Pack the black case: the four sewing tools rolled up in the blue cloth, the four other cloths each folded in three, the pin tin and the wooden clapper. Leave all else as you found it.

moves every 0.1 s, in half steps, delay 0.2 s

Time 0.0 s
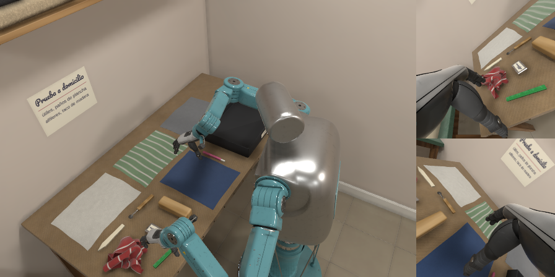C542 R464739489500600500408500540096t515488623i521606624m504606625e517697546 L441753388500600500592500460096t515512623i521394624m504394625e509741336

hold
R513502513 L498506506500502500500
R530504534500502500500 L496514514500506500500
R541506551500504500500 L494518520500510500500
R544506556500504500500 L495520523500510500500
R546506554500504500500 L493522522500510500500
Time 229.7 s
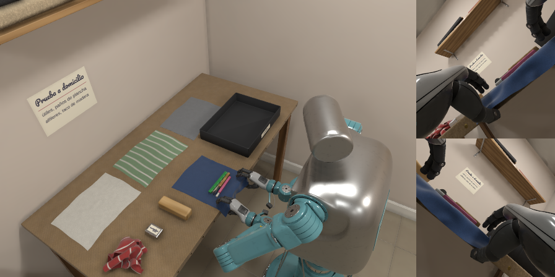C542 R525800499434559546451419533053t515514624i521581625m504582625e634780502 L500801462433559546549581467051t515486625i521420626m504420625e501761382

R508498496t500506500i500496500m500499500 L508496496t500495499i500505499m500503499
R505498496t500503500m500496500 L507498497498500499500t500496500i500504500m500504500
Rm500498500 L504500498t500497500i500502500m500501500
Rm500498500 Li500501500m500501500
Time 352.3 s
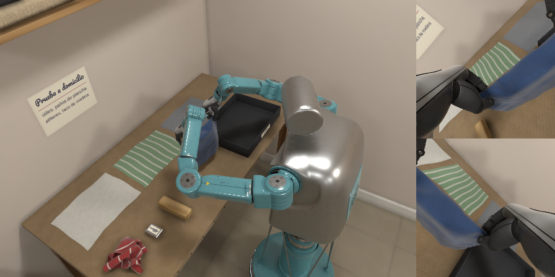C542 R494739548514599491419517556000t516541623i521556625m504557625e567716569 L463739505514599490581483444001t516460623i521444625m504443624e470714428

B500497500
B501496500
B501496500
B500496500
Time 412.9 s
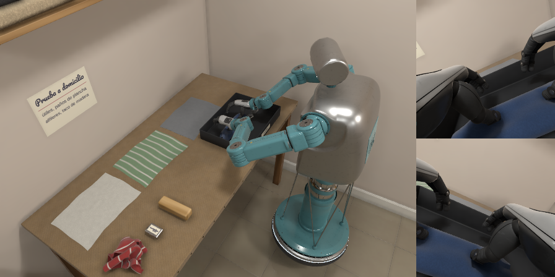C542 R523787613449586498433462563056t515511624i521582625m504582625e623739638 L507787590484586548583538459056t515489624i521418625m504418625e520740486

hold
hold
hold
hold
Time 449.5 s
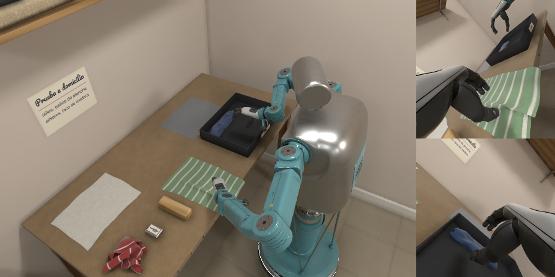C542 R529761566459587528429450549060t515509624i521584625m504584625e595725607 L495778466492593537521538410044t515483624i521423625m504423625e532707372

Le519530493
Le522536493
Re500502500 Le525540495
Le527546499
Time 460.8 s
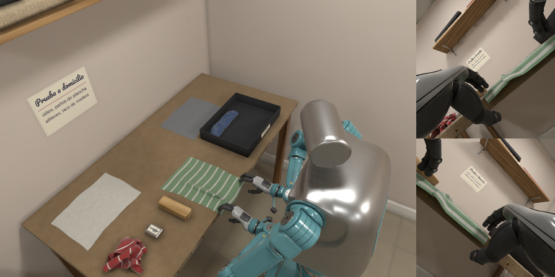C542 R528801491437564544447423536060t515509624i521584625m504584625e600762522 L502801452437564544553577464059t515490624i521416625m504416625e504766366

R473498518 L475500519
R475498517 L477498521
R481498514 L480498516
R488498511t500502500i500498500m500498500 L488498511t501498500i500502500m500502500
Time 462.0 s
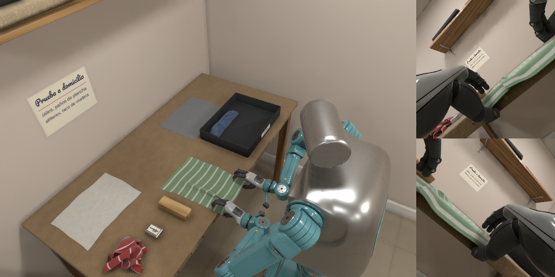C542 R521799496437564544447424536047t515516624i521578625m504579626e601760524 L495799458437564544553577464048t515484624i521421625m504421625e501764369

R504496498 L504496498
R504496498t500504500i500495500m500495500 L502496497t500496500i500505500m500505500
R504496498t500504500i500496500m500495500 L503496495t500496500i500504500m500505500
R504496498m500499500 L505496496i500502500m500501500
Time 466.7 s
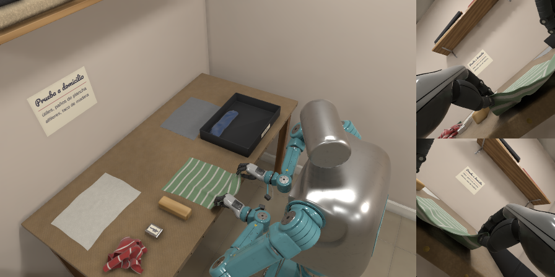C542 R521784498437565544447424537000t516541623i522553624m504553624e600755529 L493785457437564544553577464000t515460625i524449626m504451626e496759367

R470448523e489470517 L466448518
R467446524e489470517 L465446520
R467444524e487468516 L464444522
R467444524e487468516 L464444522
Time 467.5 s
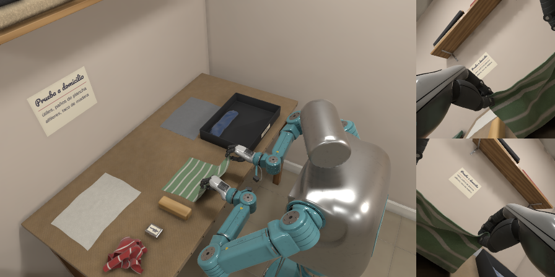C542 R508762507437565544447424537000t516541623i522553624m504553624e596742536 L479762466437564543553577464000t515460625i524449626m504451626e488748371

R480444513e489470509 L480444513
R482444512e490470508 L482444512
R485446512e491472506 L486446510
R486446510e491472506 L486446510
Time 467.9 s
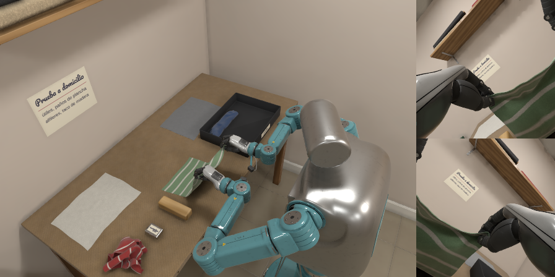C542 R503750511437564543447423537000t516541623i522553624m504553624e593735538 L474750469437564544553577464000t515460625i524449626m504451626e484741373

R487444508e489470505 L486444510
R487444508 L487444508
R487444508 L488444507
R488444507 L488446507
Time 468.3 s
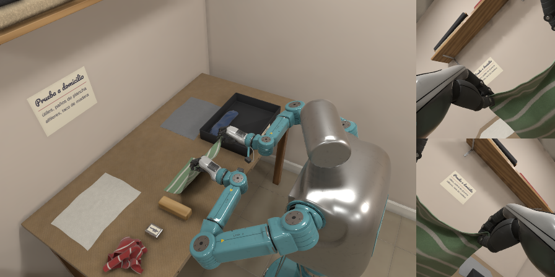C542 R500739513437564543447423537000t516541623i522553624m504553624e591729540 L471739471437564544553577464000t515460625i524449626m504451626e482736376

R491444506 L488444507
R491446506e492466504 L491444506e491466511
R494446506 L494446506e491464511
R496444502 L496446502
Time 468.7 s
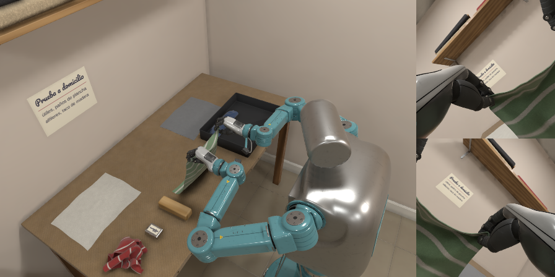C542 R498727515437564543447424537000t516541623i522553624m504553624e589724540 L469727473437564544553577464000t515461625i524449626m504451626e480730378

R499446502 L497446501
R504444498 L504442498
R512442493502500501500 L513442492
R522438486e496462499 L522440486501500503500e496464507
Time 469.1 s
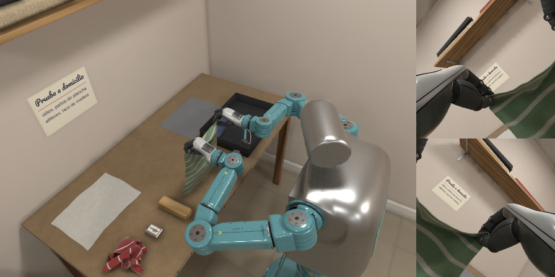C542 R497715516437564543447423537000t516541622i522553624m504553624e588717541 L468715474437564544553577464000t515461625i524449626m504451626e478723380

R528438480503500502500e496460499 L528438480502500504500e496460507
R532440478502500504500e496464499 L532440478
R532448478e492468494 L533446479501500503500
R527456482501500503500 L528456483
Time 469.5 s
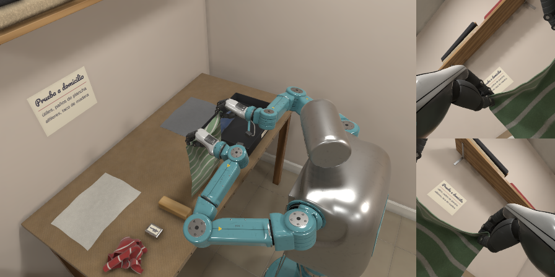C542 R501702513436563544448422536000t516541622i522553624m504553624e587710540 L472703471436563544552578464000t515461625i524449626m504451626e478716382

R522466486 L522468486502500501500
R513482492 L510482492
hold
hold
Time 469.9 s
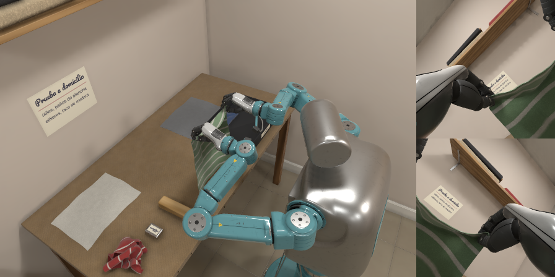C542 R506693509435562544449421535000t516541622i522553624m504553624e585704540 L477693467435562545551579465000t515461625i524449626m504451626e477710384

hold
hold
hold
hold
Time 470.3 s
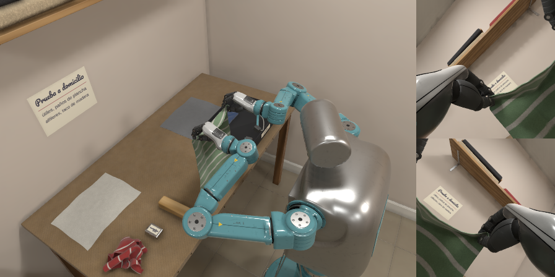C542 R507692509435562545449421535000t516541622i522553624m504553624e585704540 L478692466435562545551579465000t515461625i524449626m504451626e477710384

hold
hold
hold
hold
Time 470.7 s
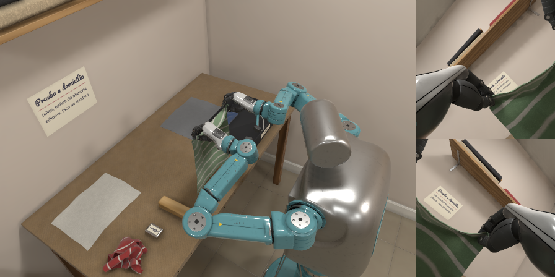C542 R507692509435562545449421535000t516541622i522553624m504553624e585704540 L478692466435562545551579465000t515461625i524449626m504451626e477710384

hold
hold
hold
hold
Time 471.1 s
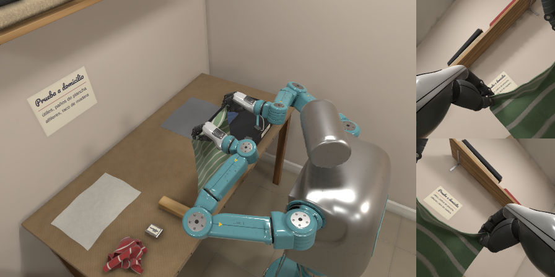C542 R507692509435562545449421535000t516541622i522553624m504553624e585704540 L478692466435562545551579465000t515461625i524449626m504451626e477710384

hold
hold
hold
hold
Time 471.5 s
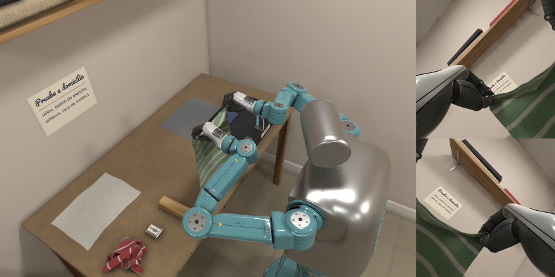C542 R507692509435562545449421535000t516541622i522553624m504553624e585704540 L478692466435562545551579465000t515461625i524449626m504451626e477710384

hold
hold
hold
hold
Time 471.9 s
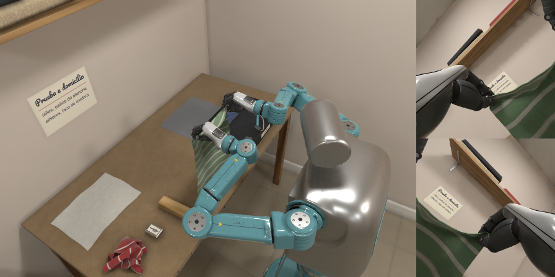C542 R507692509435562545449421535000t516541622i522553624m504553624e585704540 L478692466435562545551579465000t515461625i524449626m504451626e477710384

hold
hold
hold
hold
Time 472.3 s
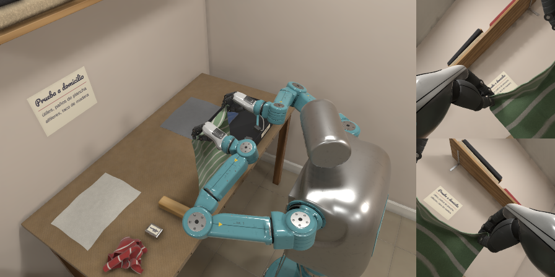C542 R507692509435562545449421535000t516541622i522553624m504553624e585704540 L478692466435562545551579465000t515461625i524449626m504451626e477710384

hold
hold
hold
hold
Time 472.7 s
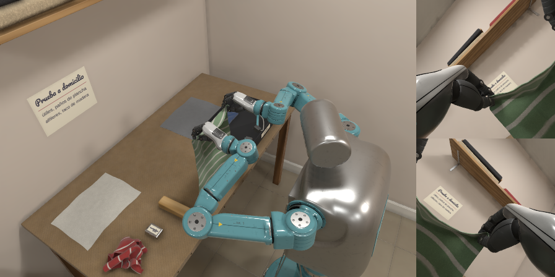C542 R507692509435562545449421535000t516541622i522553624m504553624e585704540 L478692466435562545551579465000t515461625i524449626m504451626e477710384

hold
hold
hold
hold
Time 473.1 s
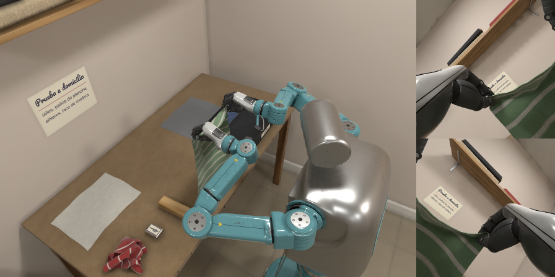C542 R507692509435562545449421535000t516541622i522553624m504553624e585704540 L478692466435562545551579465000t515461625i524449626m504451626e477710384

hold
B500497500
B501491500
B502482500
B503472500
B504463500
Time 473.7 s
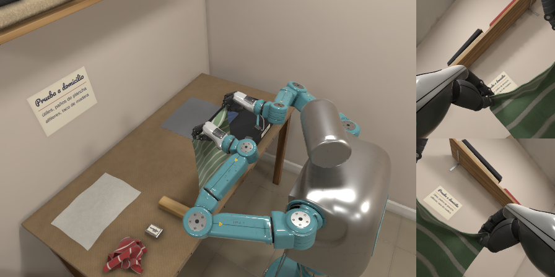C542 R507692509435562545449421535000t516541622i522553624m504553624e586704541 L478692467435562545551579465000t515461625i524449626m504451626e478710386

B505455500
B505448500
B506443500
B507438499
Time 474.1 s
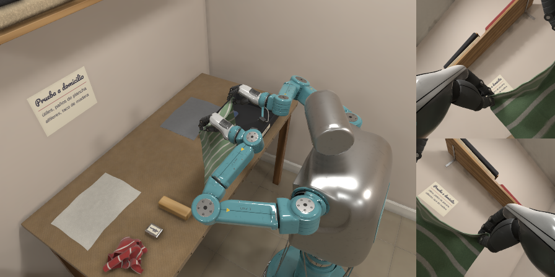C542 R515692523435562545449421535000t516541622i522553624m504553624e593704555 L486692481435562545551579465000t515461625i524449626m504451626e485710399

L502500501 B507435499
B507433500
B507432500
B507432500
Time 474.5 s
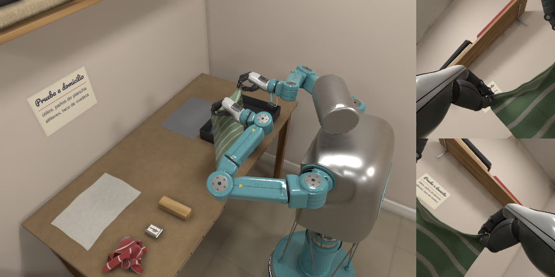C542 R528692547435562545450421535000t516541622i522553624m504553624e606704578 L499692505436562545551579465000t515461625i524449626m504451626e498710423

B507435500
B506439500
B505443499
B505449499
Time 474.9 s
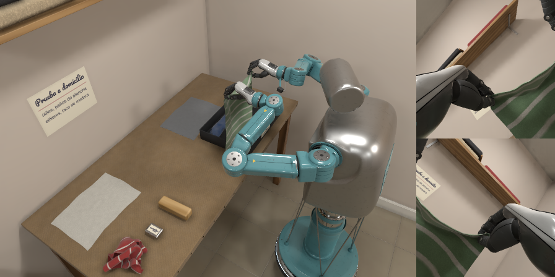C542 R542692574435562545450421535000t516541622i522553624m504553624e620704604 L513692532435562545551579465000t515461625i524449626m504451626e512710449

B505456500
B504464500
B503473500
B502482500
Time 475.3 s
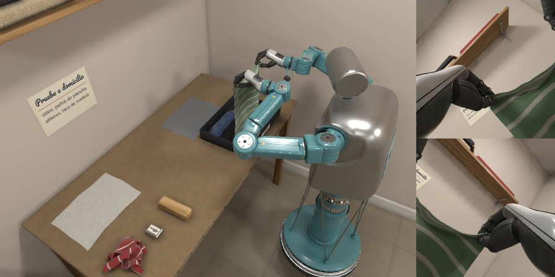C542 R554692594435562545450421535000t516541622i522553624m504553624e632704625 L524692552435562545551579465000t515461625i524449626m504451626e523710470

B501491500
hold
hold
hold
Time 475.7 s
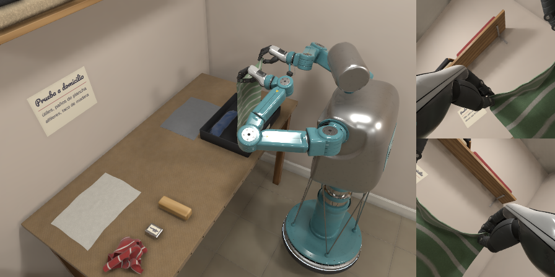C542 R558692602435562545450421535000t516541622i522553624m504553624e636704632 L529692560435562545551579465000t515461625i524449626m504451626e528710477

hold
hold
hold
hold
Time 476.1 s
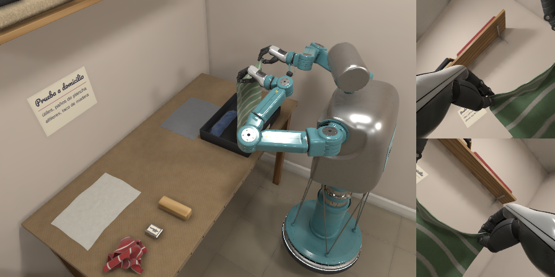C542 R557692601435562545450421535000t516541622i522553624m504553624e636704632 L528692559436562545551579465000t515461625i524449626m504451626e527710477

hold
hold
R505510496499500497500 L505508496498500499500
R512518493498500496500 L510518492498500496500
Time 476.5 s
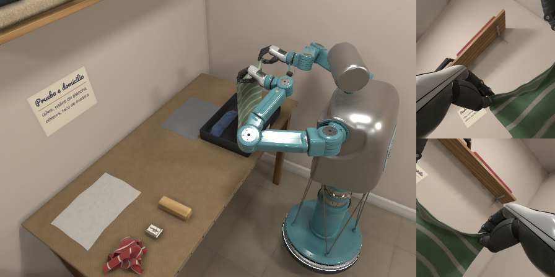C542 R557692601435562545450421535000t516541622i522553624m504553624e636704632 L528692559436562545551579465000t515461625i524449626m504451626e528710477

R516526491496500495500 L515526488496500495500
R518530491494500494500 L518530488494500494500
R519534489496500492500 L519534486494500491500
R520536487494500491500 L519536486494500491500
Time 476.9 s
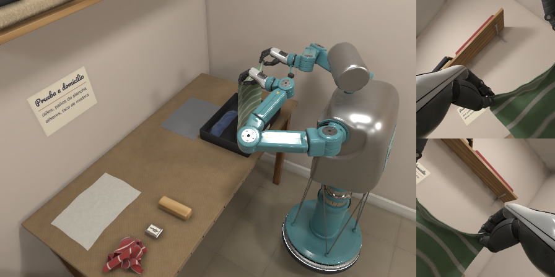C542 R560695600437564544448423536000t516541622i522553624m504553624e636705632 L530695558437564544552577464000t515461625i524449626m504451626e528711477

R518536488494500491500 L519536486494498491500
R517536489495500489500 L517536489494498491500
R512536493495500489500e500508500 L512534493494500491500
R508534496492500490500e500508500 L506534494492500490500e501510496
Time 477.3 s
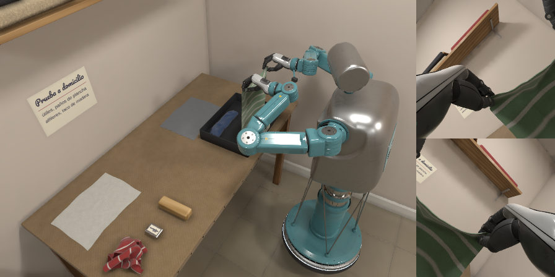C542 R564703597440569541443428540000t516541622i522553624m504553624e636708632 L534703555441569541557572461000t515460625i524449626m504451626e528715478

R500534500491500489500e500512500 L498534499492500487500e502508494
R495534504492500487500e503516502 L495532504492500487500
R486534510491500484500e503516502 L487534508490500486500
R481534514491500484500e503512499 L481534514490500486500
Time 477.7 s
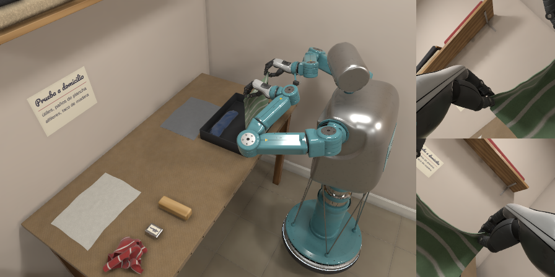C542 R566711596446575537438434543000t516541622i522553624m504553624e636711632 L536711553446575537562566457000t515460625i524449626m504451626e528717477

R476534515489500483500 L475534517489500483500
R473534518488500482500 L473534518488500482500
R468534522486500481500 L470536521488500482500
R465536524486500481500 L465536524489500481500
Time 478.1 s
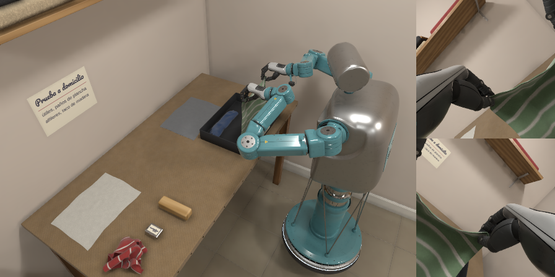C542 R562718599455583532431445547000t516541622i522553624m504553624e636714632 L533718556454583531568555452000t515460625i524449626m504451626e528720477

R462536525488500482500 L462536525487500480500
R462534525488500482500 L462534525487500480500
R461534527486500481500 L461534527486500481500
R461532527486500481500 L461534527488500482500
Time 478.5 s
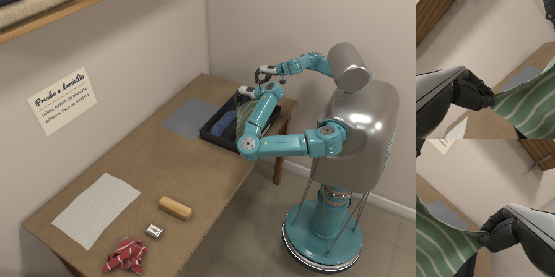C542 R555726603467592523425460552000t516542622i522553624m504553624e636716632 L526726560467592523575540448000t515460625i524449626m504451626e529723478

R461532527488500482500e486498493 L461532527488500482500
R462530525487500484500 L462530525488500482500
R463526526488500485500 L465526524489500483500e502492518
R467524524490500486500 L466524523491500484500
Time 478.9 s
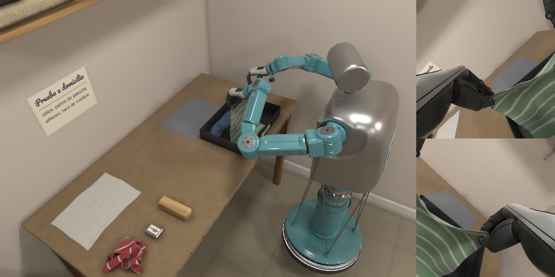C542 R548734609481597514420476555000t516542622i522553624m504553624e632717630 L518734566480597513580524445000t515460625i524449626m504451626e530723481

R470522521492500487500 L470522521492500487500
R475522517493500488500 L473522518493500488500
R478516514494500491500 L478518514494500491500
R485514512494500494500 L484512509496500492500
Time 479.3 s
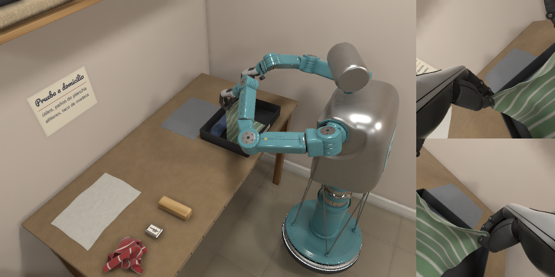C542 R541739613492600506418490557000t516542622i522553624m504553624e628717627 L511739570492600505582510444000t515460625i524449626m504451626e531722486

L492506504
R497502501498500499500 L496502502
hold
hold
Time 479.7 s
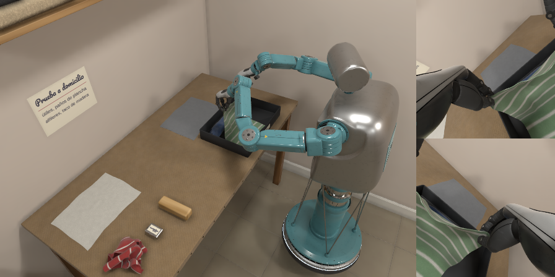C542 R538742616497600502418496557000t516542622i522553624m504553624e625717625 L508742573498600502582503443000t515460625i524449626m504451626e532721489

hold
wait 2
R500502500
hold
hold
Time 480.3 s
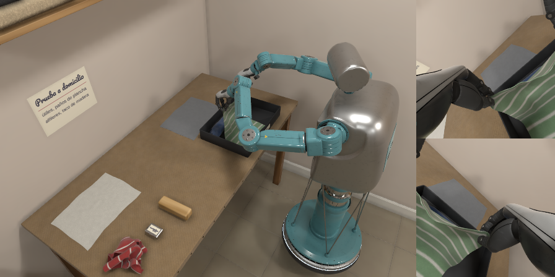C542 R538742616497600502418497557000t516542622i522553624m504553624e625717625 L508742573498600502582503443000t515460625i524449626m504451626e532722489

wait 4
R507500493 L507500493
R515502488 L515502488498500499500
R522504486499500497500 L521504483
R525504483498500496500 L524504482498500496500
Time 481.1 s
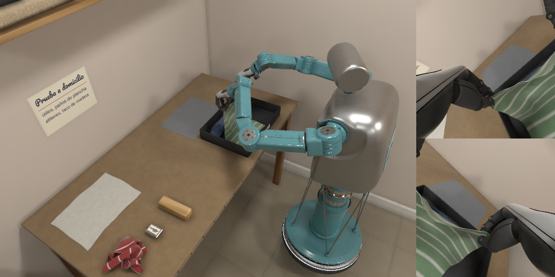C542 R538742615497600502418497557000t516542622i522553624m504553624e625717625 L509742572497600502582503443000t515460625i524449626m504451626e531722489

R527506482498500496500 L525506481498500496500
R527506484498500496500 L524506482498500496500
R524508485498500496500 L524508485498500496500
R523512484498500496500 L524512485496500495500
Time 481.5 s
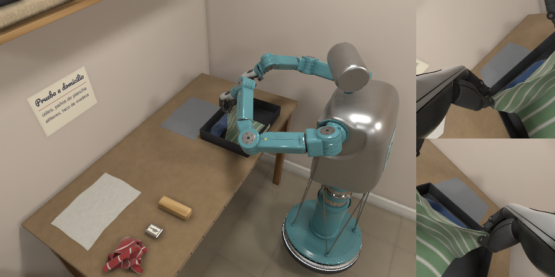C542 R543743612499600501418499557000t516542622i522553624m504553624e628718626 L513743568499600501582501443000t515460625i524449626m504451626e531723486

R523518484496500495500 L525518483
R524520485496500495500e511506505 L524520482496500495500
R525524483496500495500e513506506 L523524484496500495500
R524528482497500493500 L524526485496500495500
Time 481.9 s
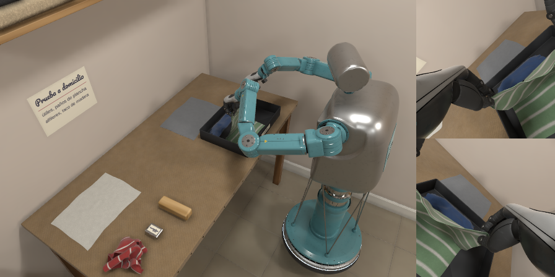C542 R548746608501600499418502557000t516542622i522553624m504553624e630720628 L519746565502600499582498443000t515460625i524449626m504451626e531726484

R523530484497500493500 L525530483496500495500
R523530484496500495500 L523530484496500495500
R524530485496500495500 L523532484496500495500
R522530486496500495500 L522530486496500495500
